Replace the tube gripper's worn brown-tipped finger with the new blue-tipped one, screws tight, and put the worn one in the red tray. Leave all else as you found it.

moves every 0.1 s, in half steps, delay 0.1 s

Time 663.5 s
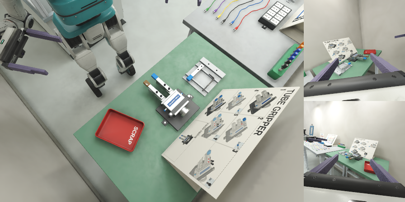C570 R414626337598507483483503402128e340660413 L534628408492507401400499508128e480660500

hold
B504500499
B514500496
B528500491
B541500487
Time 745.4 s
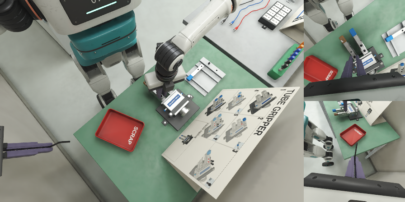C570 R418644259555582515526500403004e333591307 L513661315500600500596500527013e562574368

L501508502500582500500
L500508500500580500500e502504501
L500508500500574500500
L502510499500550500500
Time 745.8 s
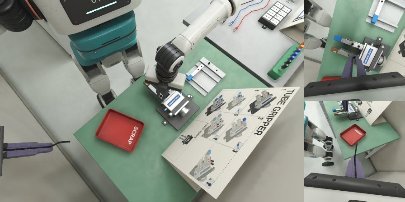C570 R418644259555582515526500403004e333591307 L513662315500600500594500466013e563577368

L502512499500524500500
L500508500
L498504501500502500487
hold
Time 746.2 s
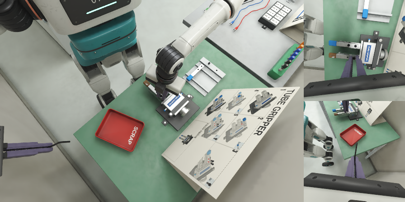C570 R418644259555582515526500403004e333591307 L513664315500600500587500450013e563578368

L500500500
hold
hold
hold
L502500499499492498500
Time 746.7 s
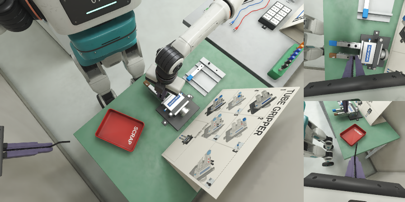C570 R418644259555582515526500403004e333591307 L512665315499600500587500450008e563578368

L502500499499454498500
L502500499500414500500
L502500499500396500500e495488497
L502500499500394500500
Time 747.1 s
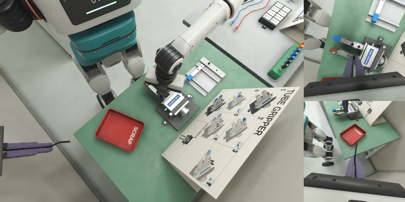C570 R418644259555582515526500403004e333591307 L513664315500600500598500482008e563578368

L502500499500394500500
L500500500500394500500
L500500500500394500500e495488497
L500500500500394500500
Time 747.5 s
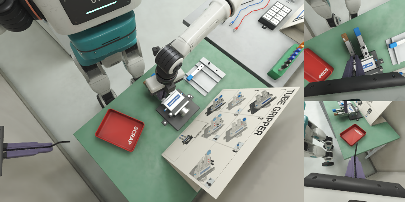C570 R418644259555582515526500403004e333591307 L513664315500600500581500559008e562576368

L500500500500394500500
L500500500500392500500e496486499
L500500500500392500500
L499500498500394500500
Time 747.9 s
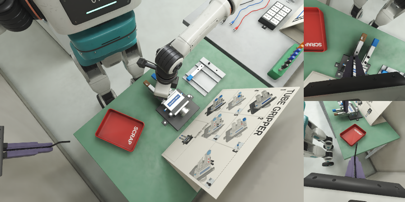C570 R418644259555582515526500403004e333591307 L513664315500600500513500599008e561573367

L499500498500394500500
L499500498500394500500e494482500
L499500498498394501500
L499500498498394501500
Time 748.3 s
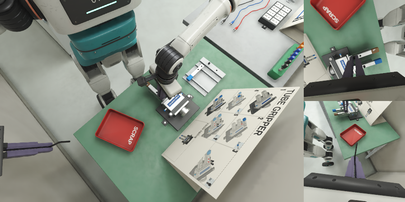C570 R418644259555582515526500403004e333591307 L513664315500600501437500578008e560571367

L501500498500392500500
L501500498500392500500
L501500498499394498500e488480495
L501500498499394498500
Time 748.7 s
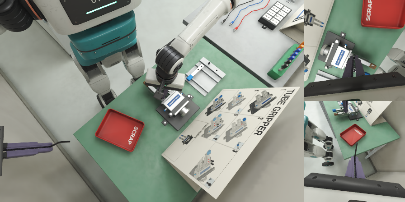C570 R418644259555582515526500403004e333591307 L513664315499600501400499507008e559568367

L501500498499394498500
L501500498499394498500
L501500498499394498500e487476498
L501500498499394498500
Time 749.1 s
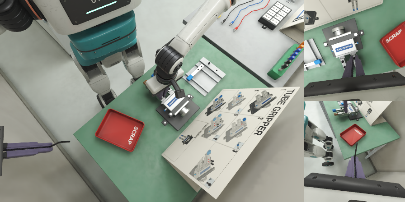C570 R418644259555582515526500403004e333591307 L512664315500600500426500433008e557564366

L501500498499392498500
L501500498499392498500
L502500499500394500500e480472498
L502500499500402500510
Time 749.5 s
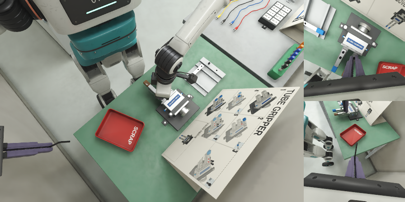C570 R418644259555582515526500403004e333591307 L512664315500600500498500400008e554560365

L502500499499438498505
hold
L502500499
hold
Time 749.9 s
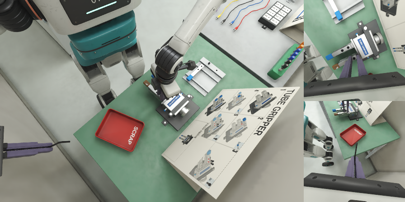C570 R418644259555582515526500403004e333591307 L513664315500600500544500410015e551556365

L500500500500500500500
L500500500500508500500
L500500500500544500500
L498500501500584500500
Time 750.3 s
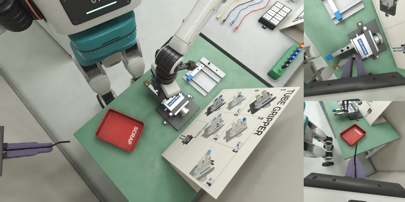C570 R418644259555582515526500403004e333591307 L513664314500600500542500409013e551556365

L500500500500602500500
L501500502500606500500
L500500500500606500500
L500500500500606500500
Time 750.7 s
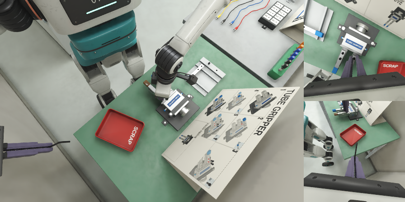C570 R418644259555582515526500403004e333591307 L513664315500600500473500404013e555561366

L500500500500606500500
L500500500500606500500e509514501
L500500500500604500500
L499500498500604500500
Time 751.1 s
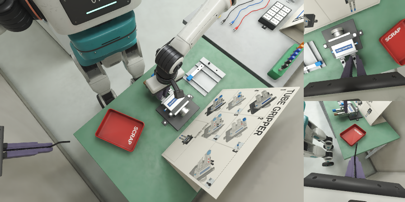C570 R418644259555582515526500403004e333591307 L513664315500600500412500453013e557565366

L500502500500606500500
L500500500500606500500
L500500500500606500500e505510503
L500500500500606500500
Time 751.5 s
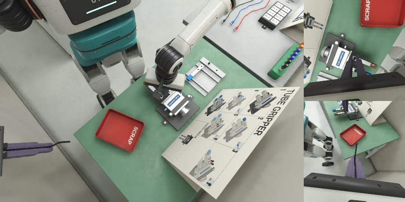C570 R418644259555582515526500403004e333591307 L513664315500600500405500531013e559569367

L500500500500606500500
L500500500500604500500
L500500500500604500500e504510501
L500500500500606500500
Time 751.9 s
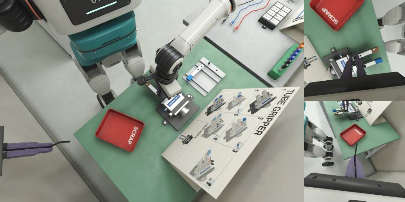C570 R418644259555582515526500403004e333591307 L513664315500600500456500590013e561572367

L500500500500606500500
L500500500500606500500
L500500500502606499500e499508496
L500500500502606499500
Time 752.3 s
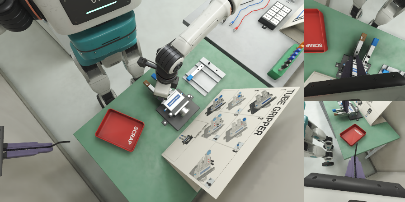C570 R418644259555582515526500403004e333591307 L513664315500600500535500594013e562575368

L500500500500606500500
L500500500500606500500e502506501
L500500500500606500500
L500500500500598500500
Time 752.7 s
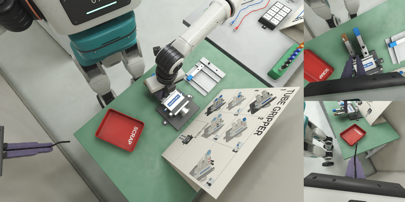C570 R418644259555582515526500403004e333591307 L513664315500600500592500539013e562577368

L500502500500560500500
L500500500500520500500
L500500500
hold
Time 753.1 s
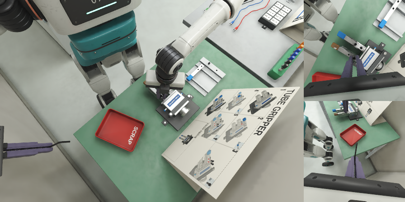C570 R418644259555582515526500403004e333591307 L513664315500600500600500493013e563578368

L500500500500500500487
hold
hold
hold
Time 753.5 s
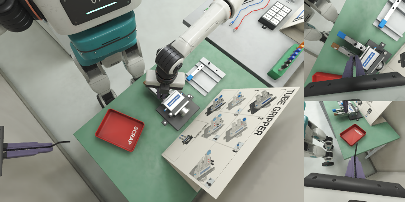C570 R418644259555582515526500403004e333591307 L513664315500600500600500493009e563578368

L502500499499492498500
L502500499499454498500e498490499
L502500499500416500500
L500500500500398500500
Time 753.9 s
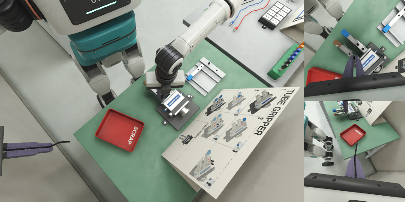C570 R418644259555582515526500403004e333591307 L513664315500600500599500517008e562577368

L500500500500394500500e495490497
L500500500500394500500
L500500500500396500500
L500500500500396500500e496486499
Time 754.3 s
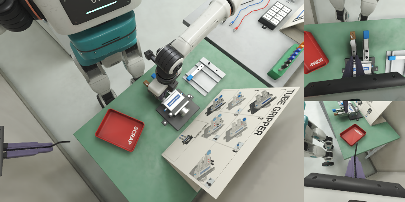C570 R418644259555582515526500403004e333591307 L513664315500600500556500583008e562575367

L500500500500394500500
L499500498500394500500
L499500498500394500500
L499500498500394500500e493484498
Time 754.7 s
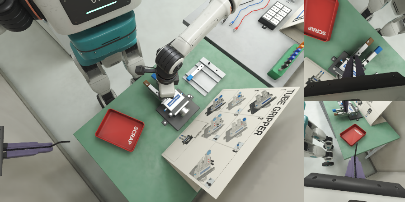C570 R418644259555582515526500403004e333591307 L513664315500600501480499598008e561573367

L499500498498394501500
L499500498498394499500
L499500498499394498500
L499500496500394500500e491482497
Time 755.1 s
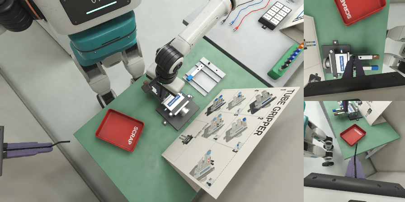C570 R418644259555582515526500403004e333591307 L513664315500600500415500553008e560570367

L501500496498394501500
L501500496498396501500
L501500496500396500500
L501500498499394498500
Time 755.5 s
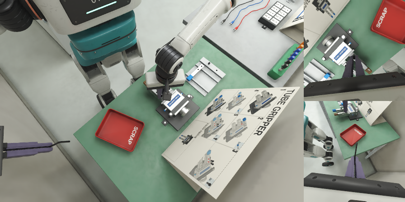C570 R418644259555582515526500403004e333591307 L513664315500600501403500476008e558567367

L501500498498394499500e487478498
L501500498499394498500
L503500497500394500500
L503500497499394498500
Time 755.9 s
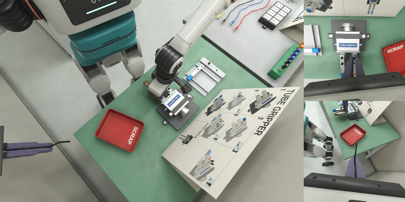C570 R418644259555582515526500403004e333591307 L512664315500600500450500413008e556563366

L503500497499394498500
L504500499499394498500e480472496
L504500499499402498510
L504500499499440498505
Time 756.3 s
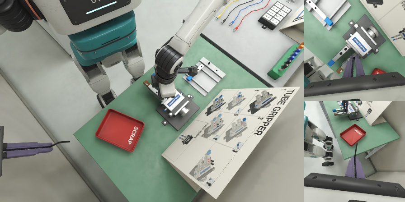C570 R418644259555582515526500403004e333591307 L512664315500600500528500404008e553559366

L504500499500478500500
hold
L500500500500508500500
L498500501499546498500
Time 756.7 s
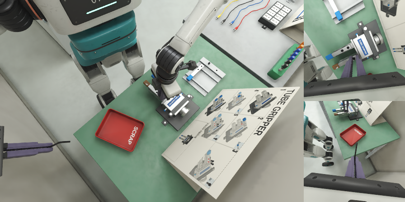C570 R418644259555582515526500403004e333591307 L513664314500600500544500410013e552557365

L498500501499586498500
L501500502500602500500
L500500500500606500500
L500502500500606500500
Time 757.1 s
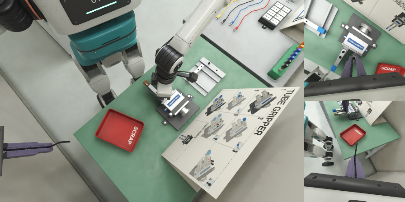C570 R418644259555582515526500403004e333591307 L513664315500600500483500401013e554560366

L500500500500606500500e511516503
L500500500500606500500
L502500499500606500500
L500500500500604500500
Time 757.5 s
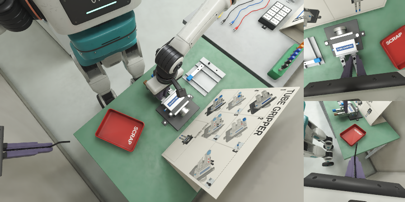C570 R418644259555582515526500403004e333591307 L513664315500600500417500445013e557564366

L500500500500604500500
L500500500500606500500e504512501
L500500500500606500500
L500500500500606500500
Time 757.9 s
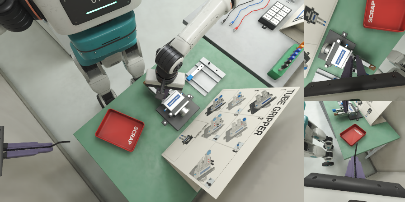C570 R418644259555582515526500403004e333591307 L513664315500600500402500521013e559568367

L500500500500606500500
L500500500500606500500e504510501
L500502500500606500500
L500500500500604500500
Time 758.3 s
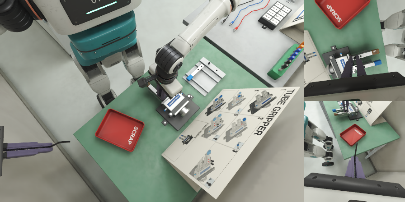C570 R418644259555582515526500403004e333591307 L513664315500600500448500585013e560571367

L500500500500604500500
L500500500500606500500e502508499
L500500500500606500500
L500500500500606500500
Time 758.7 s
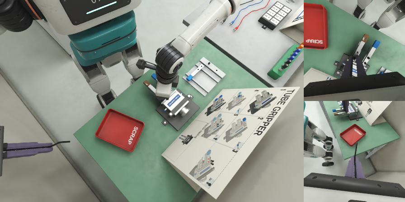C570 R418644259555582515526500403004e333591307 L513664315500600500525500597013e561574368

L500500500502606499500
L500500500500606500500e499506498
L500500500500606500500
L500500500499604498500
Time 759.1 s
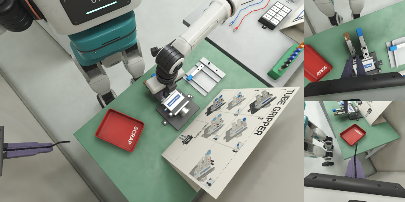C570 R418644259555582515526500403004e333591307 L513664315500600500587500549013e562576368

L500500500500598500500
L500500500500562500500
hold
L500500500
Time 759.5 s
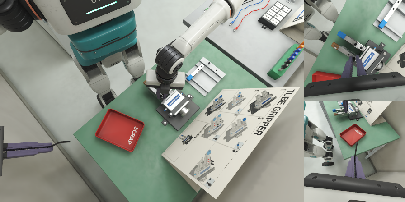C570 R418644259555582515526500403004e333591307 L513664314500600500600500493013e563578368

hold
L500500500500500500487
hold
hold
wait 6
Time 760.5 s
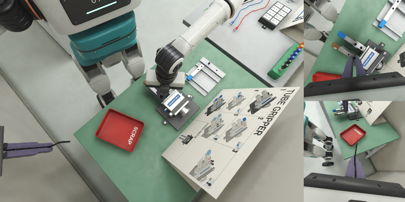C570 R418644259555582515526500403004e333591307 L513664315500600500600500493009e563578368

hold
L502500499500492500500
L502500499500456500500e498488501
L502500499500416500500
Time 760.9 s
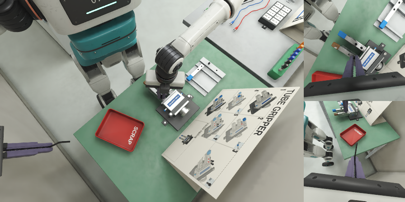C570 R418644259555582515526500403004e333591307 L513664315500600500600500500008e563578368

L500500500500398500500
L500500500500394500500
L500500500500394500500
L500500500500394500500e496484499
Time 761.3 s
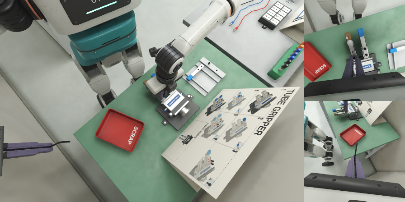C570 R418644259555582515526500403004e333591307 L513664315500600500572500570008e562576368

L500500500500394500500
L500500500500394500500
L500500500500394500500
L499500498500394500500e493486496
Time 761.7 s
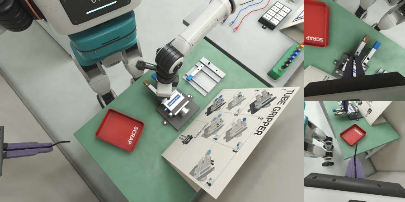C570 R418644259555582515526500403004e333591307 L513664315500600500499500600008e561574367

L499500498500394500500
L499500498500396500500
L499500498498396501500
L499500496498394501500e494484500
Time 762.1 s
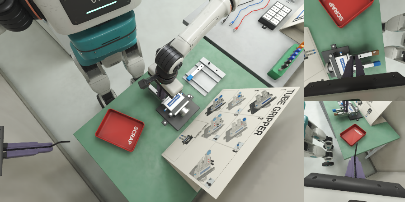C570 R418644259555582515526500403004e333591307 L513664315500600501428500569008e560571367

L499500496498394501500
L501500496500394500500
L501500496500394500500
L501500496498394499500e489478497
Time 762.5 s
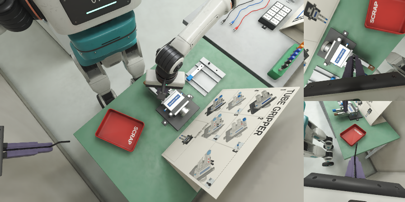C570 R418644259555582515526500403004e333591307 L513664315500600501400500496008e559568367

L501500496498394499500
L501500498499394498500
L503500497499394498500
L503500497499394498500
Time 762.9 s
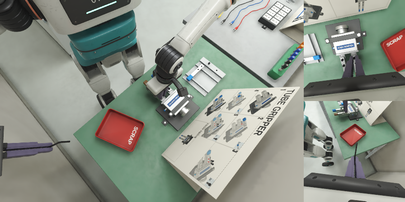C570 R418644259555582515526500403004e333591307 L512664315500600500434500425008e557564366

L503500497499394498500e484476496
L503500497499394498500
L504500499499396498500
L504500499500402500510
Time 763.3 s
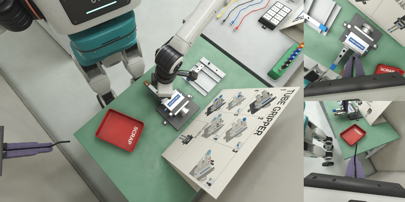C570 R418644259555582515526500403004e333591307 L512664315500600500509500400008e554560366

L504500499500438500505
hold
hold
hold
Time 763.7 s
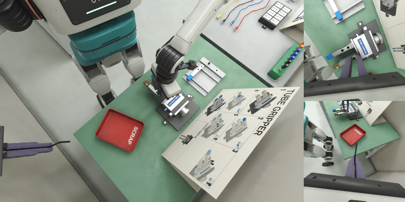C570 R418644259555582515526500403004e333591307 L513664314499600500544500410015e552557366

hold
L498502501500508500500
L500502500500544500500
L500500500500584500500
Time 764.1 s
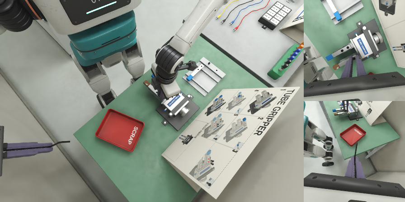C570 R418644259555582515526500403004e333591307 L513664315500600500538500407013e552558366

L500498500500602500500e511516501
L500500500499606498500
L500500500500606500500
L501500502500606500500
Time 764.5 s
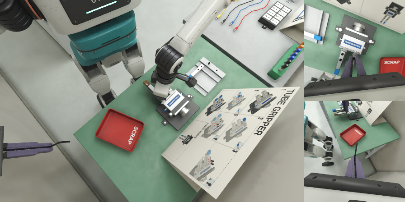C570 R418644259555582515526500403004e333591307 L513664315500600500454500411013e556563366

L500500500500606500500
L500500500500606500500
L500500500500604500500e507512502
L500500500500604500500
